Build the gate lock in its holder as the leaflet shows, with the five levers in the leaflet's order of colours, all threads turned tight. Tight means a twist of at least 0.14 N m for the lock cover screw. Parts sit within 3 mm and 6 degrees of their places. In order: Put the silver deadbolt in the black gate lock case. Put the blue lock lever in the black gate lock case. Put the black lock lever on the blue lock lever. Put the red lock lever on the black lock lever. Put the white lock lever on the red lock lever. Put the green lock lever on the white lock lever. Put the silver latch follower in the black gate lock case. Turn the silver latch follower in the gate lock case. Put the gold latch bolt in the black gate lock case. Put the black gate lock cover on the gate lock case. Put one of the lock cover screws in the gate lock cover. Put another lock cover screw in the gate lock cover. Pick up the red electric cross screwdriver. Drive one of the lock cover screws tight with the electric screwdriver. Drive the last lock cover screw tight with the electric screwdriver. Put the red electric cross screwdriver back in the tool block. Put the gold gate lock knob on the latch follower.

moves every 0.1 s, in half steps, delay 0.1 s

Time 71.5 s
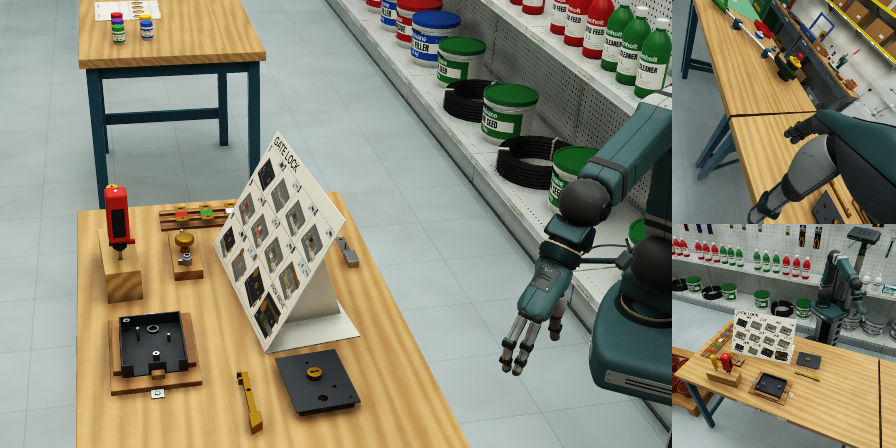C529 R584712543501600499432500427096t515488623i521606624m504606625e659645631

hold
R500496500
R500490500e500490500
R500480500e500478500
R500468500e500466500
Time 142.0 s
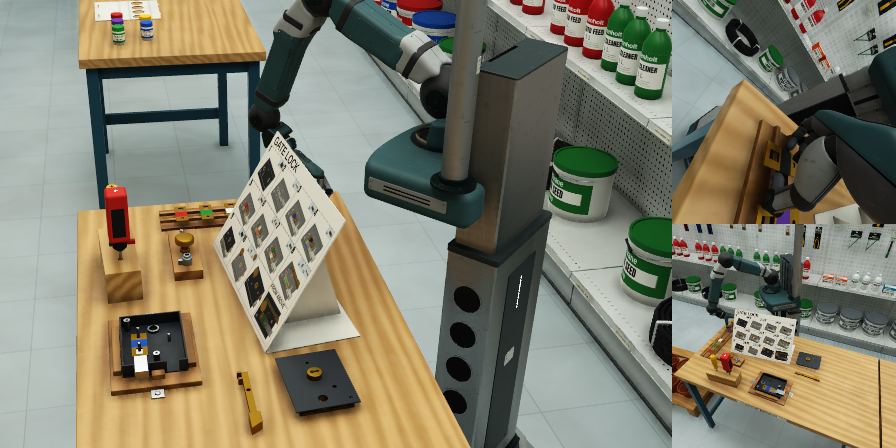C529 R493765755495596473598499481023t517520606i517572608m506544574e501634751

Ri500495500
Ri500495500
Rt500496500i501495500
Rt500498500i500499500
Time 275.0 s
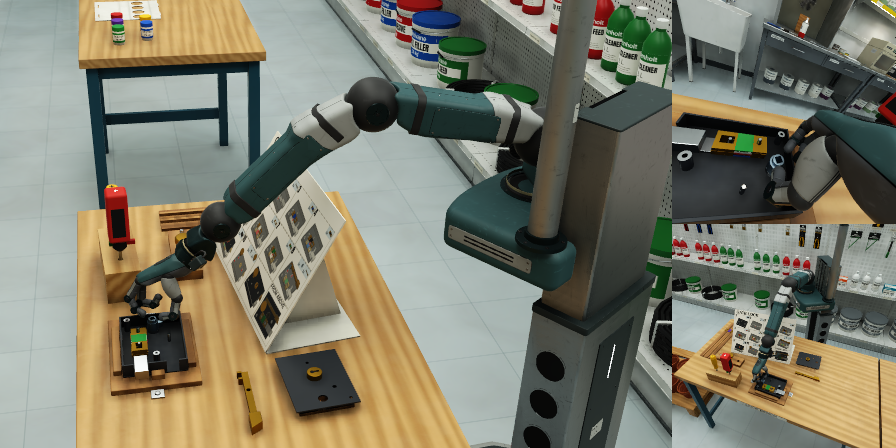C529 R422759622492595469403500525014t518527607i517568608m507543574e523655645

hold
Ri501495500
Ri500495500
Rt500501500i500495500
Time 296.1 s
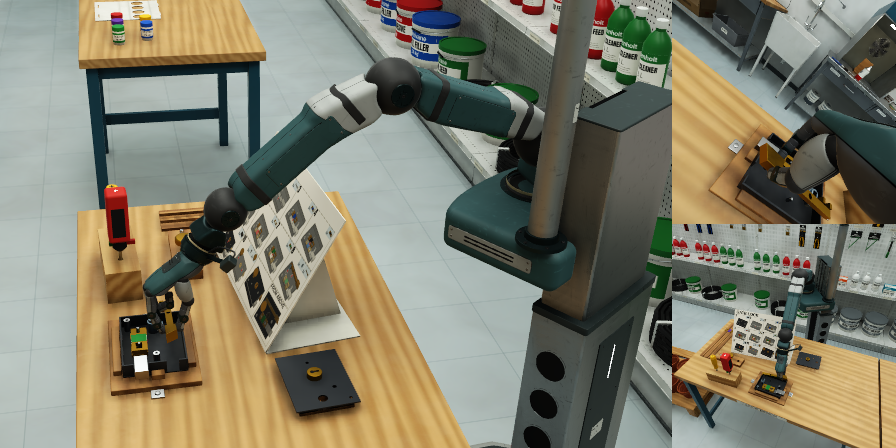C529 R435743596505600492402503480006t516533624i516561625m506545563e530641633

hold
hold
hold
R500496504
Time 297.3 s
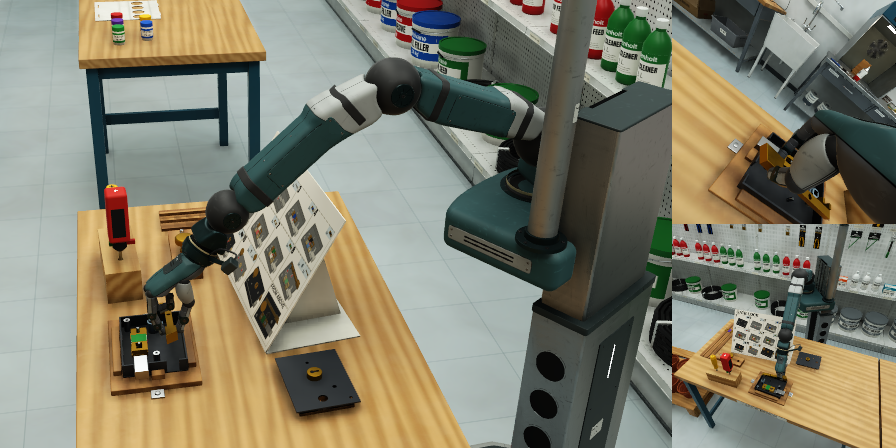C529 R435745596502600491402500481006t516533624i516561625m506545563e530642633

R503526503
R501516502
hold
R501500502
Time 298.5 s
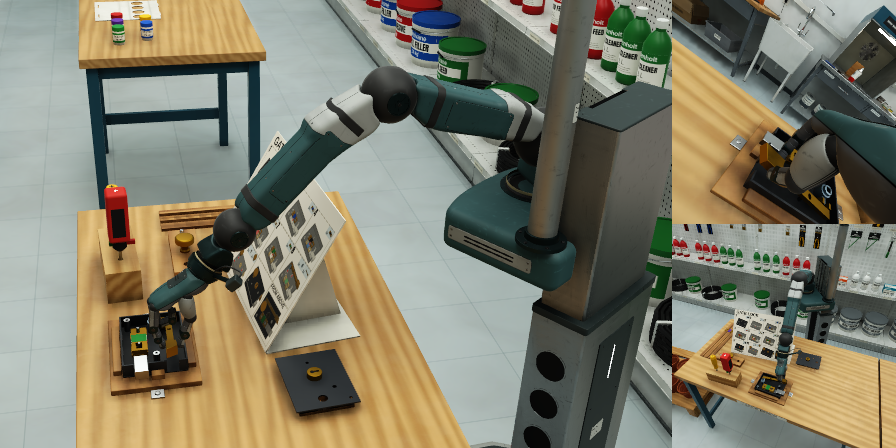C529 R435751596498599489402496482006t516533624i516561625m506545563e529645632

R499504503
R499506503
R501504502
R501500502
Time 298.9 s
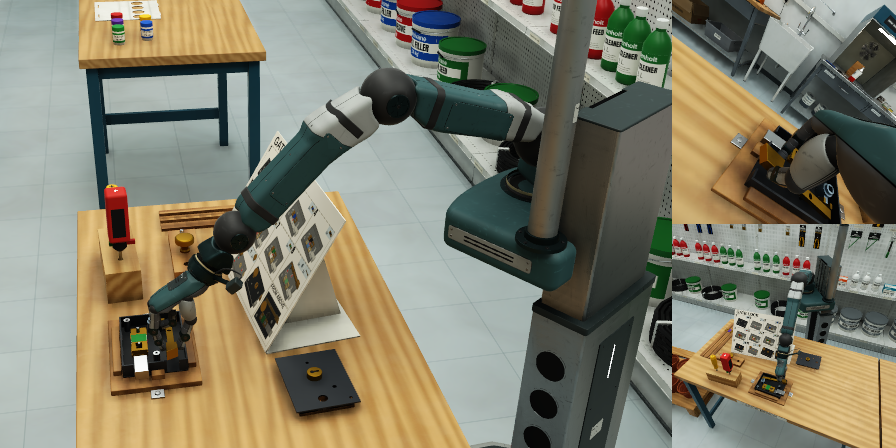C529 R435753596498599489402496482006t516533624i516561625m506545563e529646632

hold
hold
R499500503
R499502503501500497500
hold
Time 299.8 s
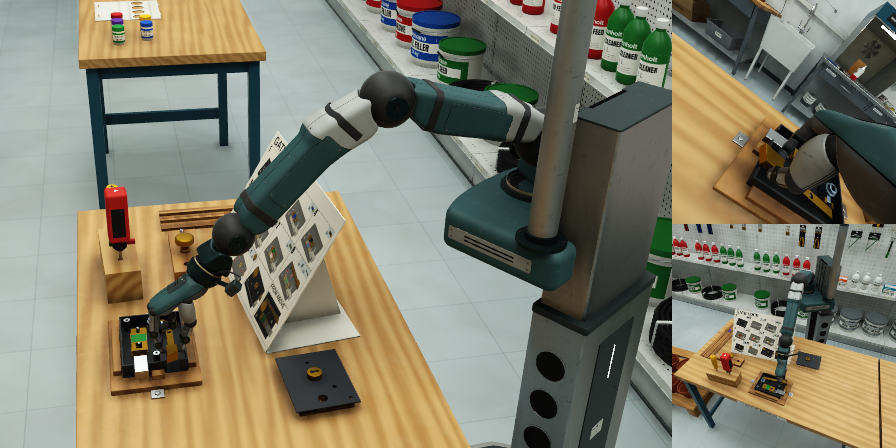C529 R435754596499599489402497482006t516533624i516561625m506545563e528647632

R501502502502498499500
R503502501
R503502501503496501500
R503502501t505530487
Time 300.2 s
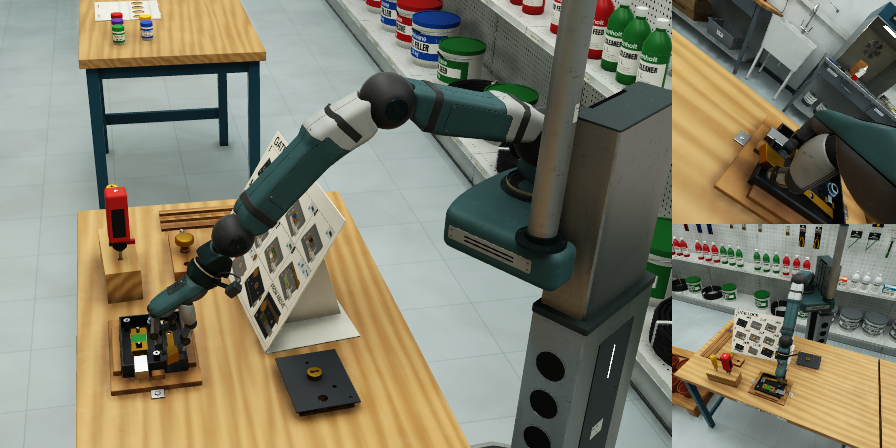C529 R436754596500599490402498481006t516533624i516561625m506545563e528647632

R503502503503498501500
R503502503
R503502501
R503502501
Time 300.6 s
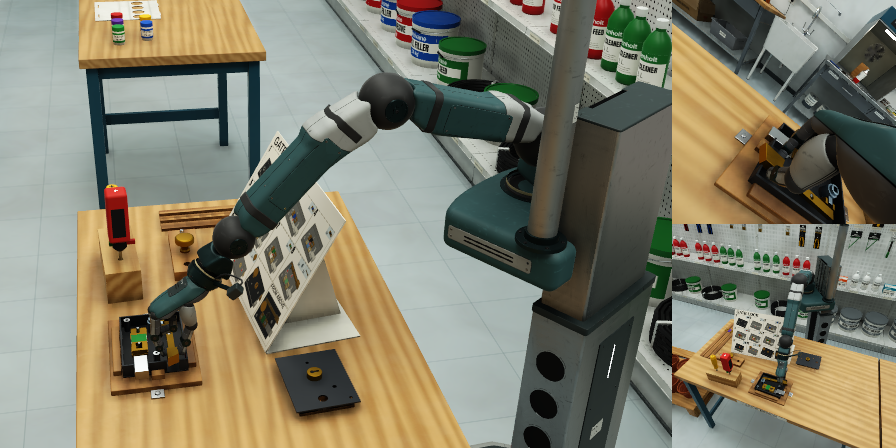C529 R436755596499600491402497479006t517533624i516561625m506545563e528647632

R501502502
R501500502500502500500
hold
hold
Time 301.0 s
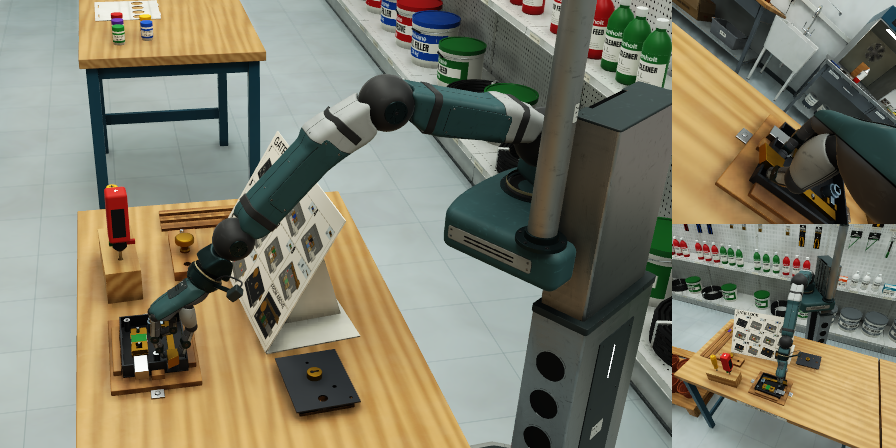C529 R436756596499600491402497479006t517533624i516561625m506545563e528648632

R501500502
R501502502500502500500
R501502502
hold
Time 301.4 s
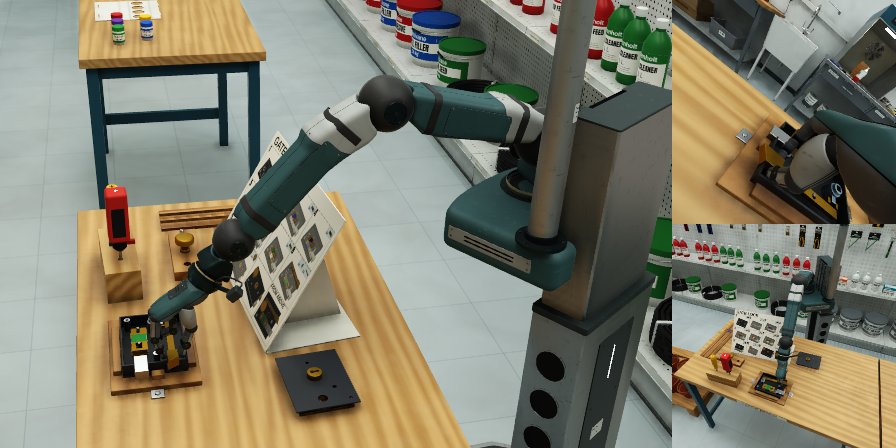C529 R436756596499600490402497480006t516533624i516561625m506545563e528649632

hold
R501500502t503523491i504476490
Rt501508498i501491498
Rt500499500i500501500
Rt500497500i500503500
Rt500496500
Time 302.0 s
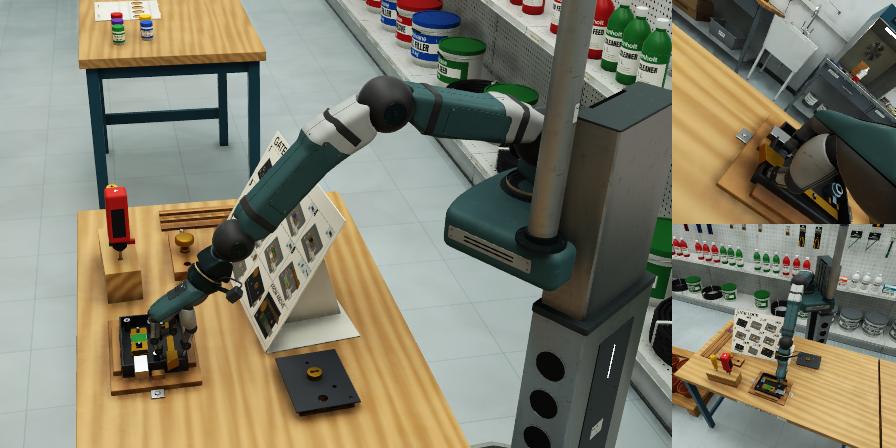C529 R436757595499600490402497480007t516532624i515564626m506545563e528649632

hold
hold
Rt500495501
hold
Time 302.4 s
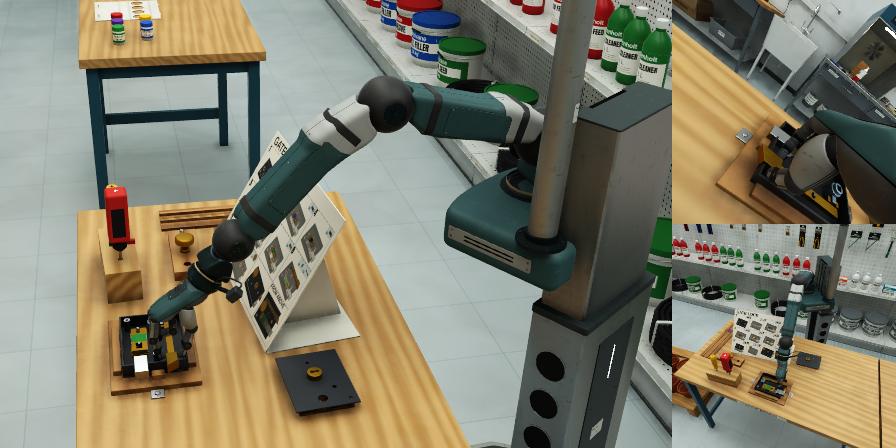C529 R436757596499600490402497480008t517532623i515565626m506545563e528649632

Rt500494501
hold
R503498501t500493501i501501500
R503486501
R509470501500500500500t499492501
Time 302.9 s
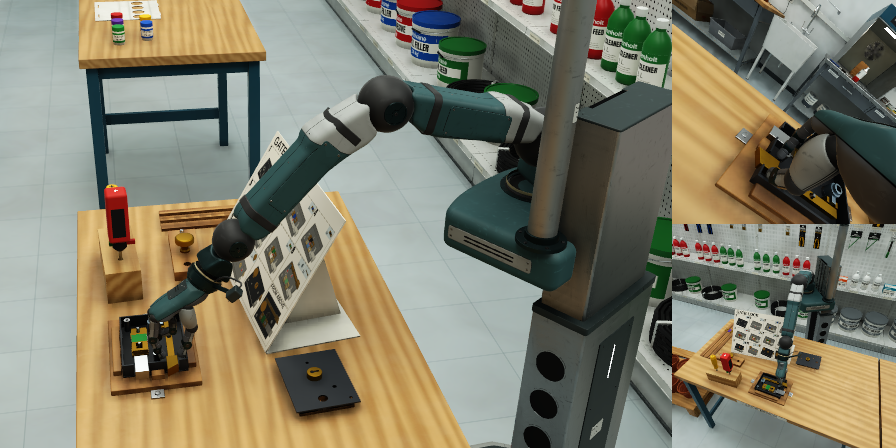C529 R435756596499600490402497480009t517531623i516565626m506545563e528649632

R535450496500498500500i499500500
R561440491500496500500t499499500m500499503
R582438489500494500500t499503500m500499506
R591444489499494498500t499504500m500498505
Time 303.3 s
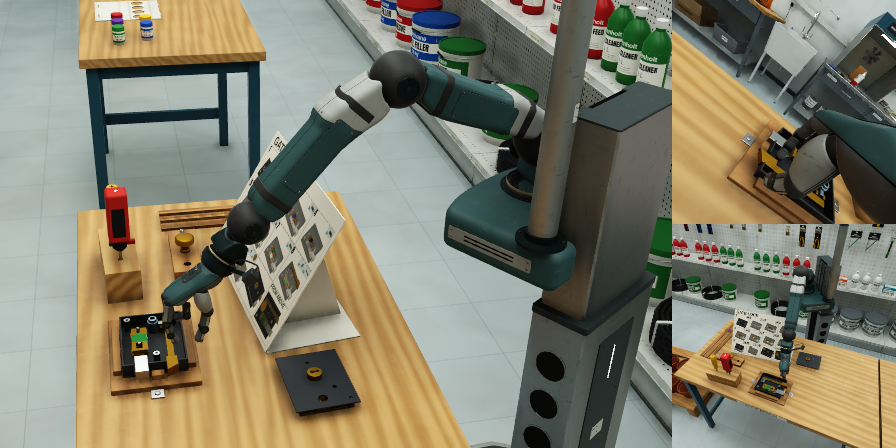C529 R444746595499599490402497478015t516525624i515566626m506544564e532638632

R573460493501494497500m500500507
R548474495m500500505
R524488496t500501500m500500505
Rm500500502
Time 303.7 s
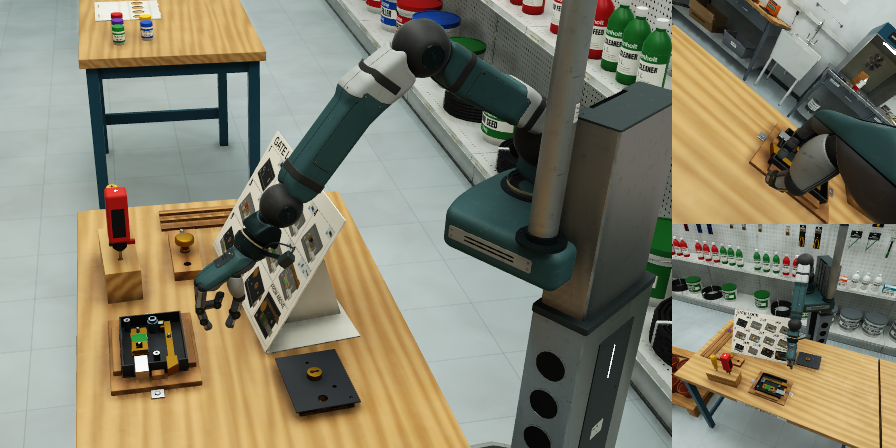C529 R458738593500599490403497475012t515528624i515566626m506543571e541624632

R502500499500500500500m500500502
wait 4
R499500498
hold
hold
hold
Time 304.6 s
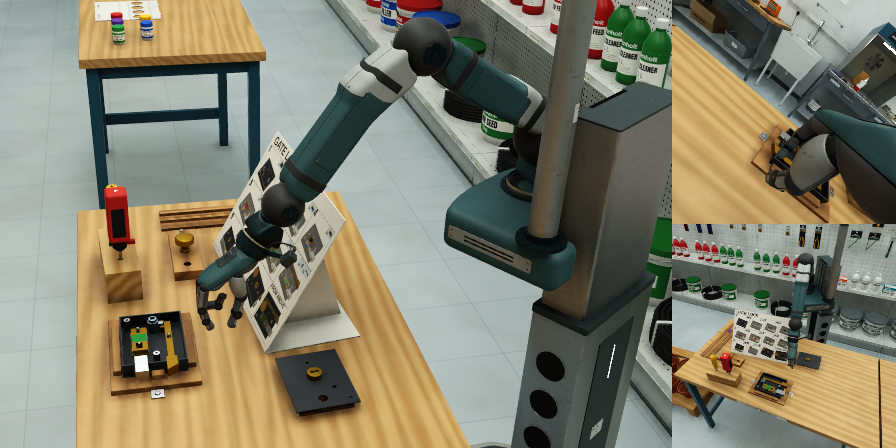C529 R458738593500599490403498475011t515528624i515565626m506543574e542623632

R515494500501498502500t500488500i500511500
R534484503499496503500t500476500i500523500
R561470506500496504500t500467500i500532500
R585460510499494507500
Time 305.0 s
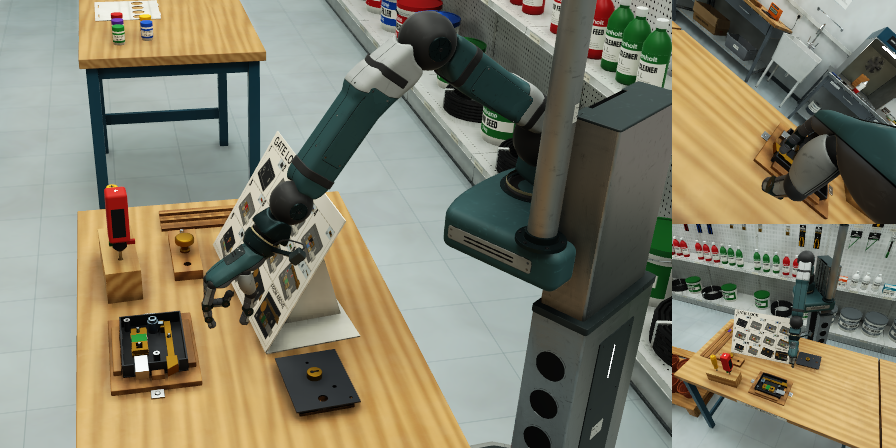C529 R463736593499599490404496473033t515514625i515580626m506543574e544620632

R596454511499492509500t500486499
R594456512499492507500
R572468511500494504500
R546480506499496503500
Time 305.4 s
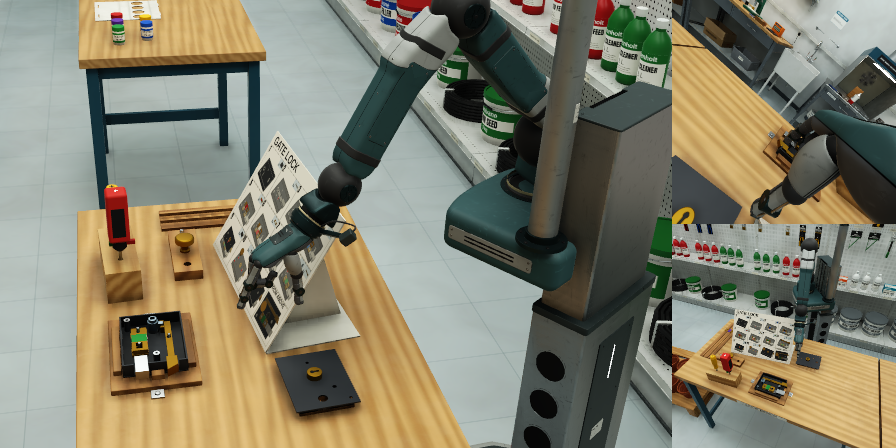C529 R482727596493599488406490468062t515495624i515599626m506543574e556607635

R522492501
hold
hold
hold
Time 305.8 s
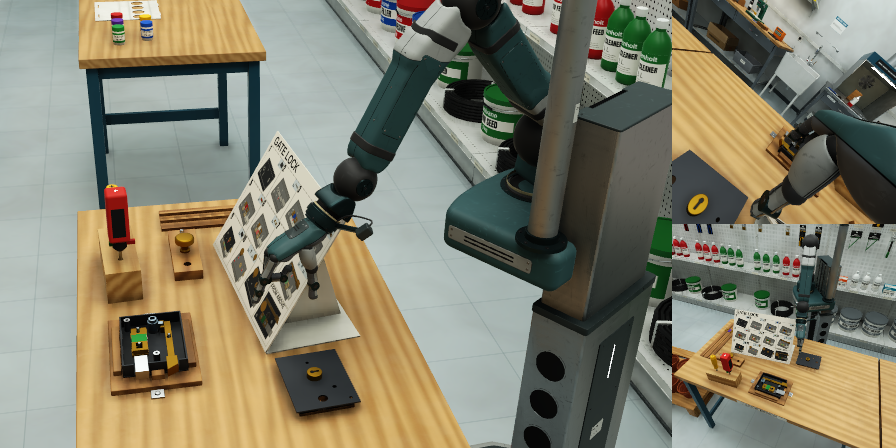C529 R486725596492599488406489467062t515495624i515599626m506543574e561604637

R509512496500498500500t500504501i500498501
R521530493500496500500t500511502i500491502m500500498
R534552488500494500500t500504501i500497501m500500501
R546568485500492500500t500511501i500490501m500500498
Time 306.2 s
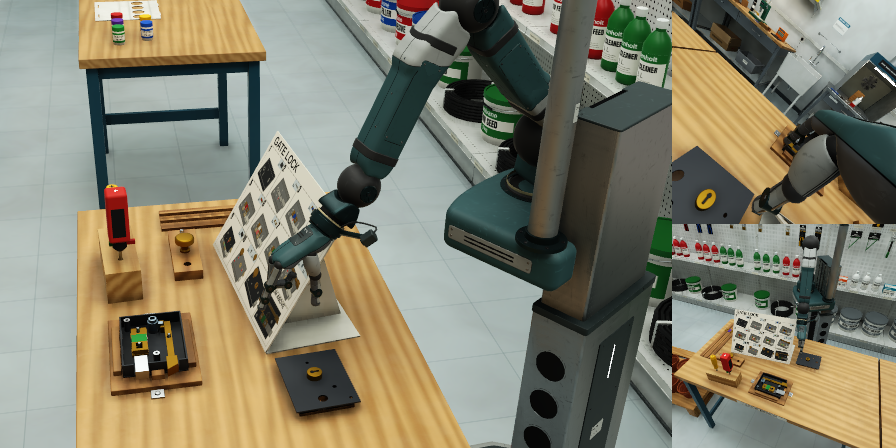C529 R489729595492599488407489466054t515500626i515594627m506543573e560605636

R552574484500492500500t501519500i501482501m500500497
R551576487500492500500t501529499i501471500
R551576487500492500500t500488498i500511497m500500502
R547574489500492500500
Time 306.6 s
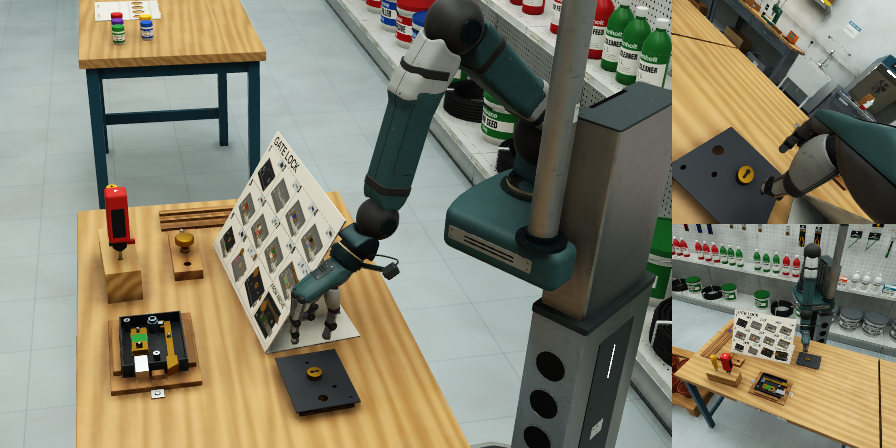C529 R499745592493599488409489460022t516521626i516573628m506543570e553612629

R534564492i499524497m500500502
R517552495m500500501
R507538497m500500501
R504528498500500500500
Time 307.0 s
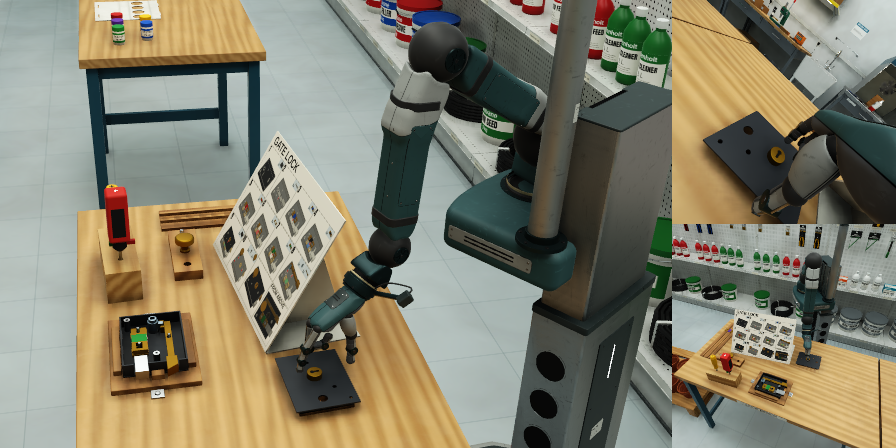C529 R505758591494599487410489457059t515496624i515597625m506543573e547622622

R502516499
hold
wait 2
Rt500506500i500494500
hold
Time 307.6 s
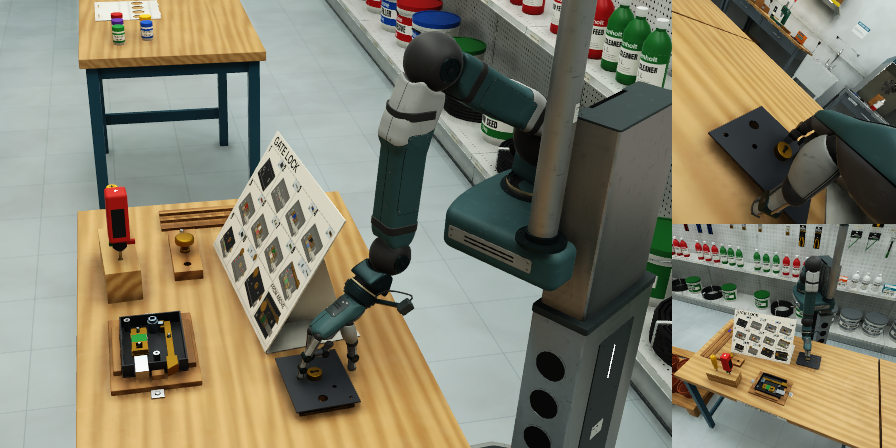C529 R505761591494599487410489457060t515496624i515598625m506543574e545625621

Rt500506500i500494500
Rt500506500i500494500
Rt500506500i500494500
Rt500506500i500499500
Rt499504501i500495501
Rt500508501i501491501m500500497
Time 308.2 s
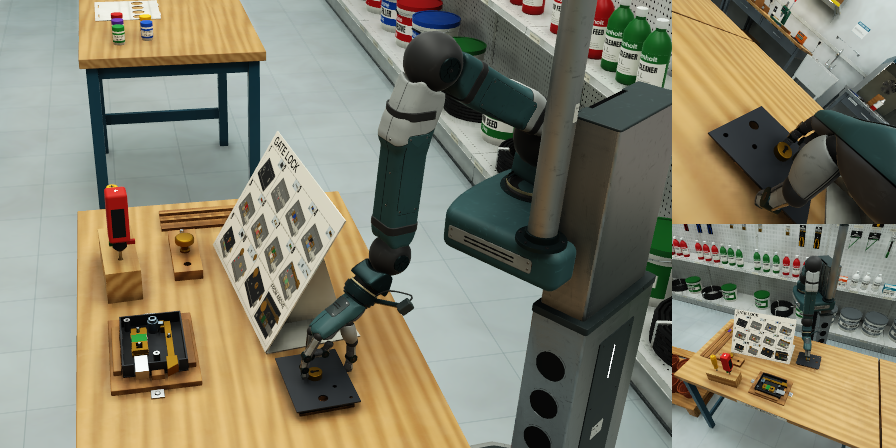C529 R505761591494599487410489457048t515504624i515591625m506543574e545625621

Rt500509500i501488500
Rt500510500m500500497
Rm500500497
Rm500500497
Rm500500497
hold
Rm500500497
R503500501497504499500
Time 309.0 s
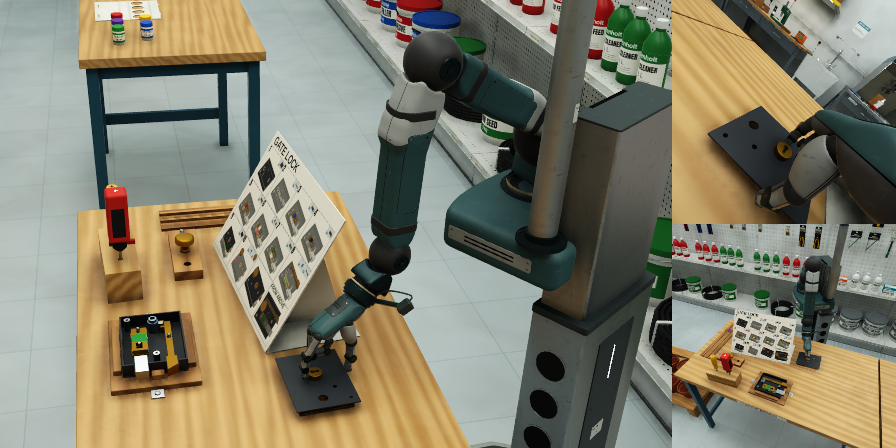C529 R505761591494599487410489457047t516504624i515589625m506543568e545625621

R503500501490514496500
R505500502480522493500m500500497
R507500501472530490500
R507500501466534491500t503510500m500501498
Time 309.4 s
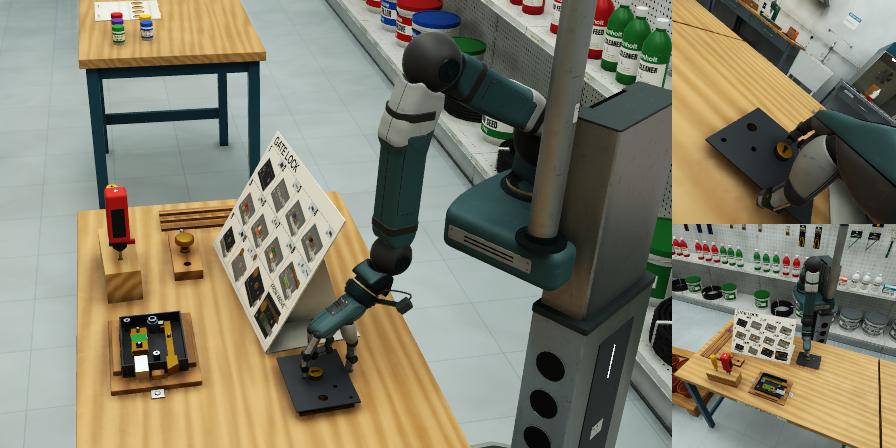C529 R506761591495598480407489466047t514504624i516589625m506543565e545626621

R506502499463534494500
R506502498462532497500
R506502498460530498500
R504504500462526499500
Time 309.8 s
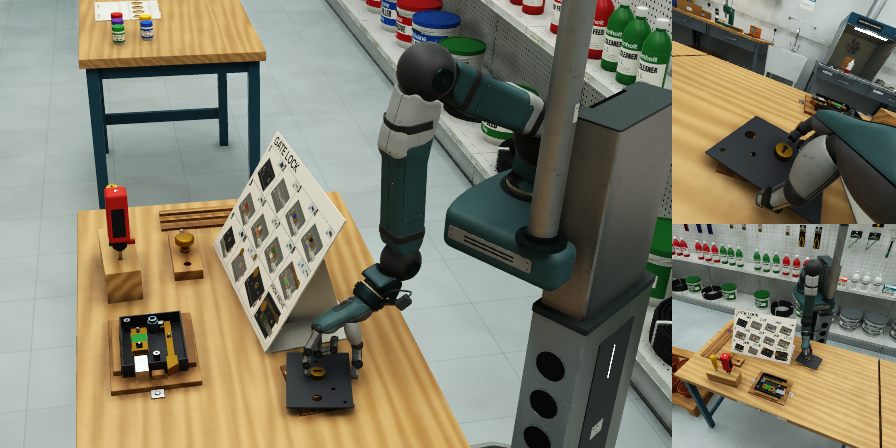C529 R507761589493590457401489492047t515504624i516589625m506544563e542630620

R503504501470520500500
R501502502479512502500
R500500500490506502500
hold
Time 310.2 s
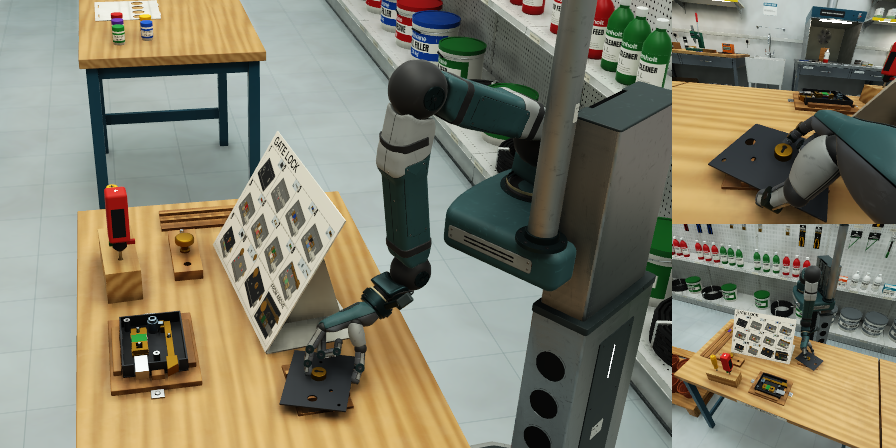C529 R508761588486578439401489509047t515505624i516589625m506544563e539637618

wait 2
Rt501505500i500495500
Rt499500500i500500501
Rt500498500i500502500
Rt500496500i500504500
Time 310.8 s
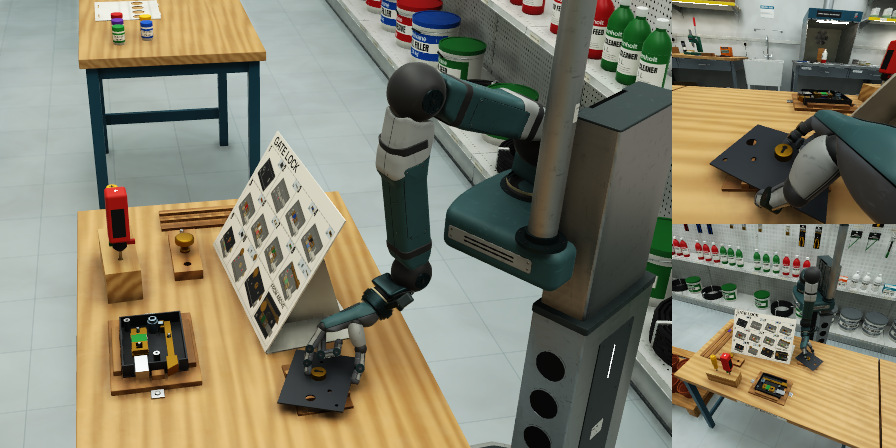C529 R508761588485577438401489510049t516504624i515590625m506544563e539638618

Rt500494500i500506500m500499503
Rt500496500i500505500m500500506
Rt499499500i500502500m500500506
Ri500499500m500500506
Rm500500505
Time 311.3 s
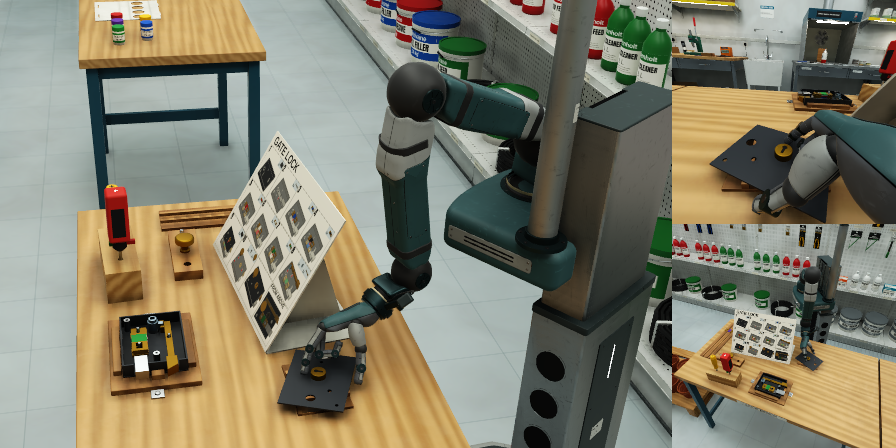C529 R508761588485577438401489510056t515498624i515596625m506544568e539638618

hold
Rm500500503
hold
hold
R500486500t500492500i500508500
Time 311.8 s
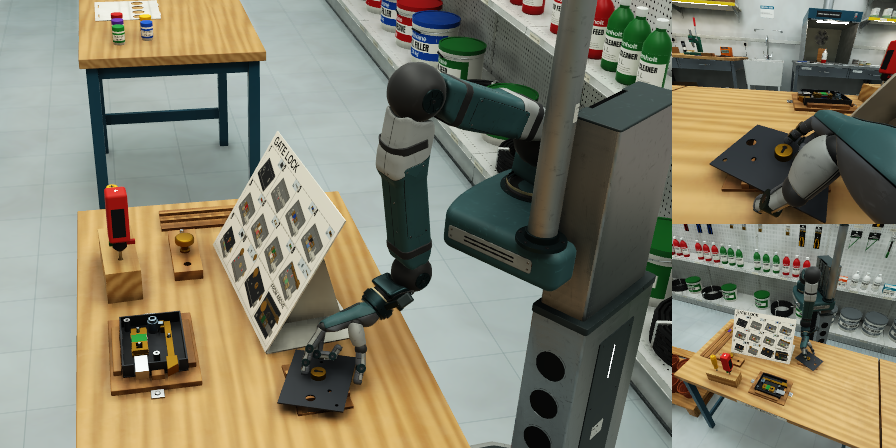C529 R508761588485577438401489510055t515499624i515595625m506544574e539638618

R501472502506496504500
R499466503523482514500
R497472503544466527500
R495482504556456535500
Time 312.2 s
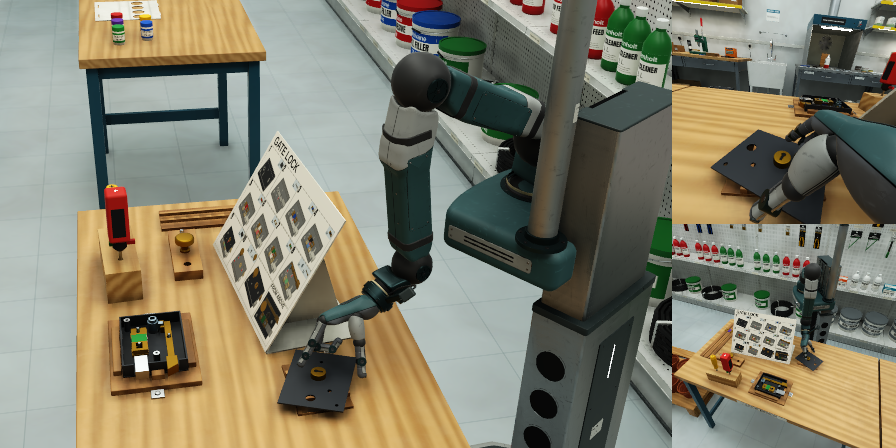C529 R508757589485581443401484504066t515492624i515601625m506544574e541632619

R497490503560452538500
R499496503560450539500
R500498504562450539500
R500500504563448541500
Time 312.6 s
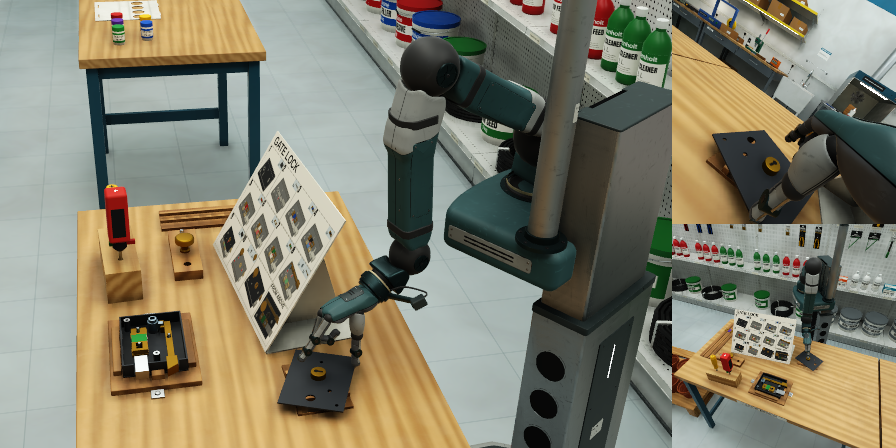C529 R506755591472594479418465455066t515491624i515601625m506544574e545627620

R501500506563448541500
R503502507561448541500
R501506508559450540500
R501520506548460532500
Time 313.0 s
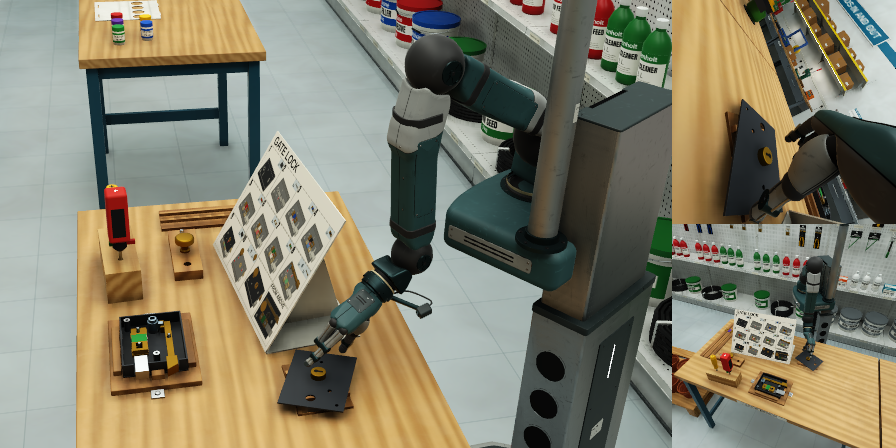C529 R505754594448585506452476415066t515491624i515601625m506544574e546627618

R500532504531474522500
R502534504515486511500
R501526502
R500514500
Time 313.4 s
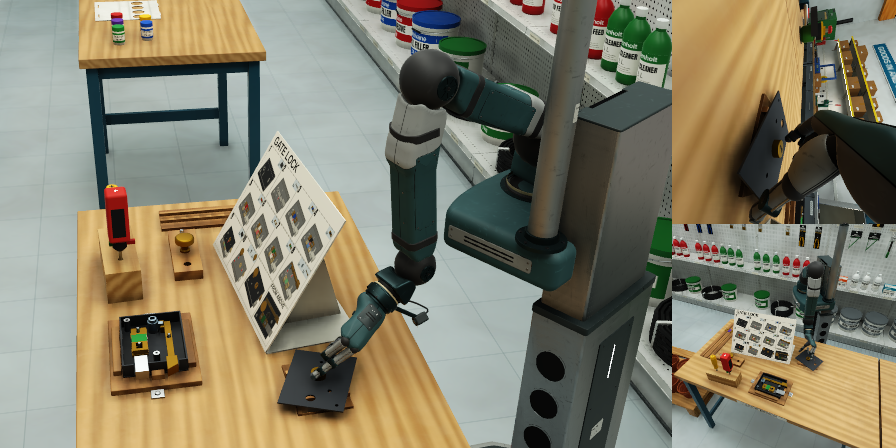C529 R505759595435575512470489405066t515491624i515601625m506544574e543632616

hold
R500500500500500500500
hold
Rt501505500i500497500
hold
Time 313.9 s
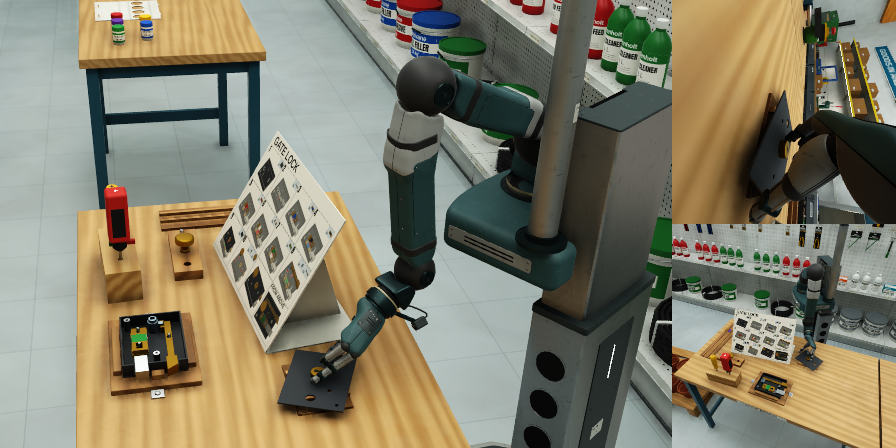C529 R505761595435575512470489405066t515491624i515601625m506544574e542634615

Rt500505500i500498500
Rt500505500i500505499
Rt500501500
Rt500505501i500501500m500500499
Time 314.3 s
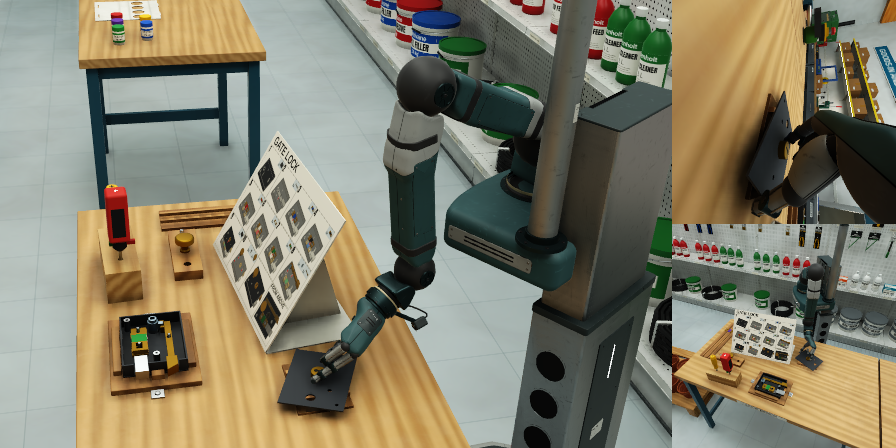C529 R505761595435575512470489405058t515497624i515597626m506544574e543634615

Rt500508501i500495501m500500497
Rt500510501i500493501
Rt500509501i500494501m500500497
Rt500509501i500494501m500500497
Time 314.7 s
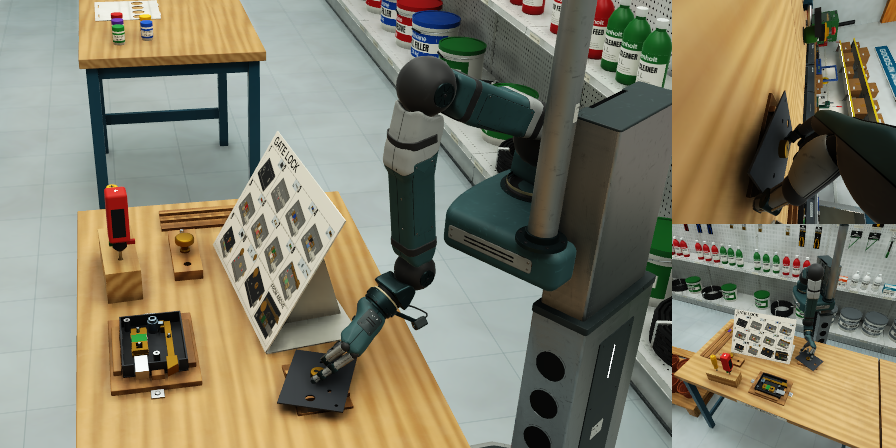C529 R505761595435575512470489405055t515500625i515596626m506544572e542634615

Rt500509500m500500497
Rm500500497
Rm500500497
Ri500492501m500500497
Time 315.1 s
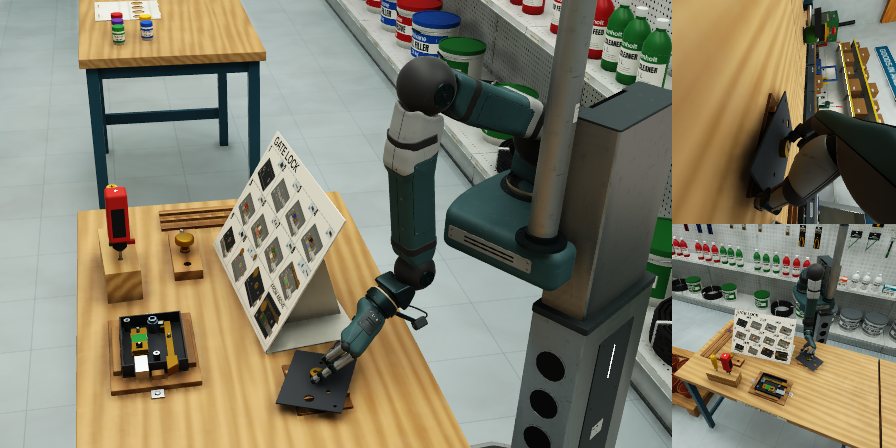C529 R505761595435575512470489405054t515501624i516596626m506544568e543634615

Rm500500497
R501498502499502498500
R496496502495508489500t500509501m500500497
R494496501491516478500
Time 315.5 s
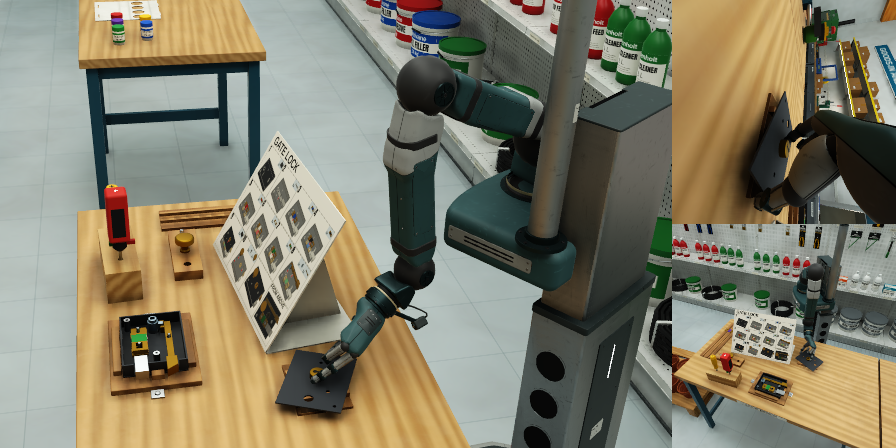C529 R505761595436576512469489406053t515501624i516596626m506544565e543634615

R493496499485524470500
R495494498482530464500i499492501m500501499
R498494496480534463500
R502496495476536465500t502509501
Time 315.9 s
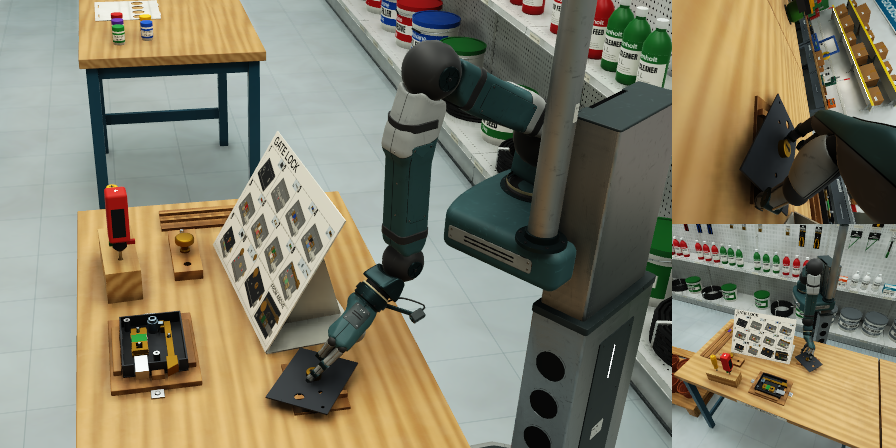C529 R504761594458590513450489414053t514502625i516595626m506544563e544628618

R505496496476536469500t502509500
R505496496475538472500
R505498496472538475500
R505498496471538478500
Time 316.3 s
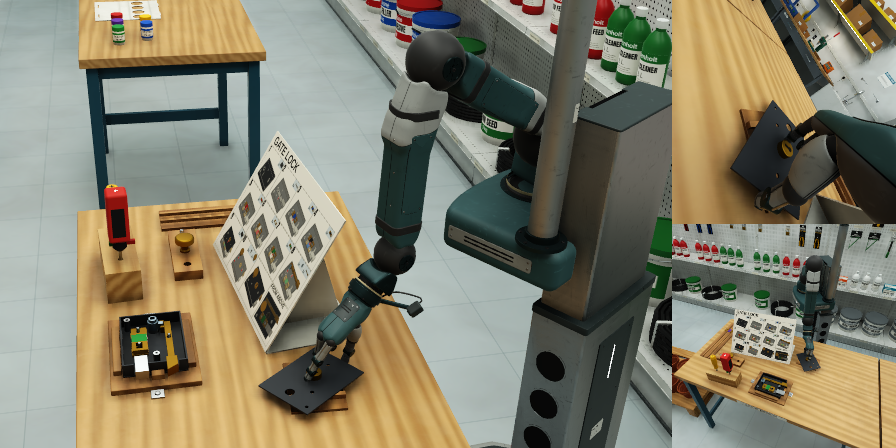C529 R506761593482598504426489434053t515502625i515595626m506545563e546625620

R505498496470538480500
R505500496469538483500
R504500494468538486500
R505500496466538486500
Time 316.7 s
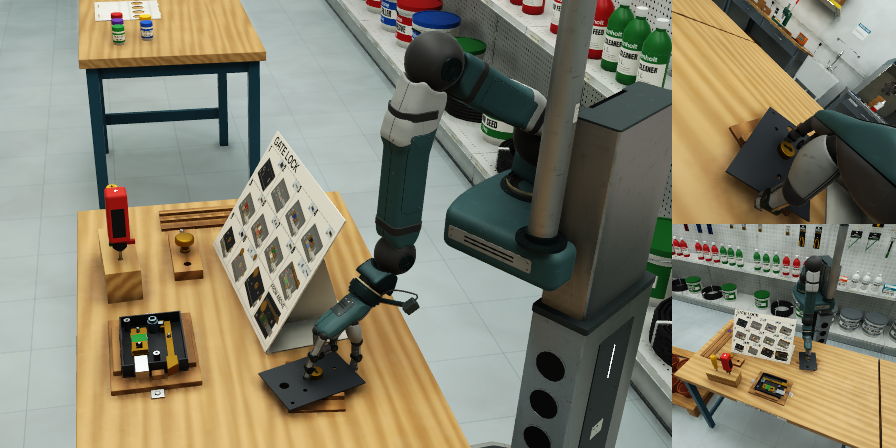C529 R508761591494599485409489460054t515502624i515596626m506545563e546625620

R505502496463536490500
R505502496462534492500
R505502496459532496500
R505504496459530496500
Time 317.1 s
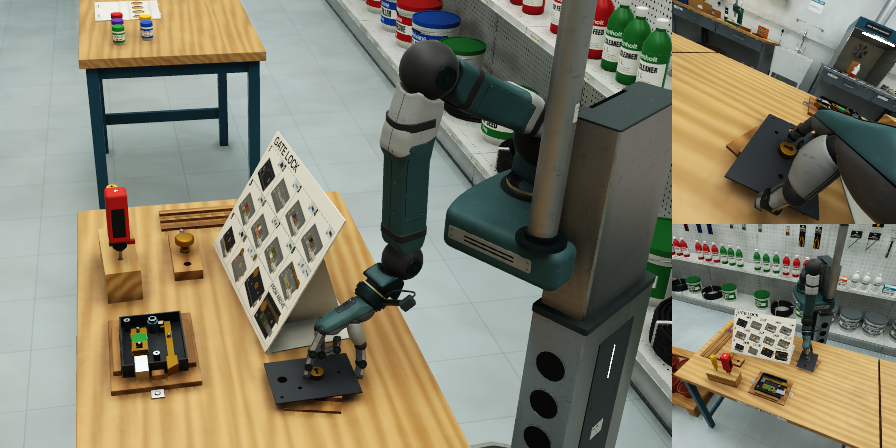C529 R509761589494591460401488488054t515502624i515596626m506545563e544629619

R504504498462526499500
R502504499470520500500
R501502502483510501500
hold
